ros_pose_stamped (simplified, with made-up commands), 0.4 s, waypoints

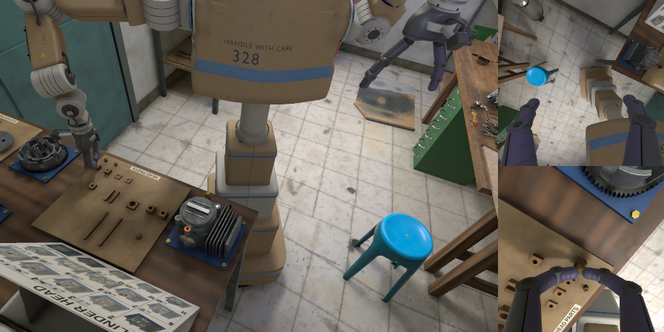R 153 -525 28, 0 0 -100, -100 -5 0, 4, tips 0 -12 131, 0 9 131. L 345 220 485, 0 0 -100, 0 -100 0, 126, tips 0 75 146, 0 -74 147. Base. Camera 841 -165 790, -66 14 -74, 9 99 10
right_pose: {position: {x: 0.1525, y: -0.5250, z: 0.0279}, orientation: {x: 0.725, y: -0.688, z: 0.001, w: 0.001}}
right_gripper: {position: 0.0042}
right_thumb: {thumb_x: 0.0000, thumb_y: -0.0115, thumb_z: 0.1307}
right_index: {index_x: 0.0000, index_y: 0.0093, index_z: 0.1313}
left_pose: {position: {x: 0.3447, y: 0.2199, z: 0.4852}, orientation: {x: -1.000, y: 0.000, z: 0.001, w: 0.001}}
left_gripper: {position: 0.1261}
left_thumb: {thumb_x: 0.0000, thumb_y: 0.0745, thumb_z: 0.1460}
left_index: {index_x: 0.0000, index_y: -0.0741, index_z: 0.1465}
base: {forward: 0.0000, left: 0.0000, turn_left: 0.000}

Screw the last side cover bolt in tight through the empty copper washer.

right_pose: {position: {x: 0.1533, y: -0.5252, z: 0.0345}, orientation: {x: 0.725, y: -0.688, z: 0.001, w: 0.001}}
right_gripper: {position: 0.0000}
right_thumb: {thumb_x: 0.0000, thumb_y: -0.0036, thumb_z: 0.1251}
right_index: {index_x: 0.0000, index_y: -0.0037, index_z: 0.1226}
left_pose: {position: {x: 0.3447, y: 0.2196, z: 0.4852}, orientation: {x: -1.000, y: 0.000, z: 0.002, w: 0.001}}
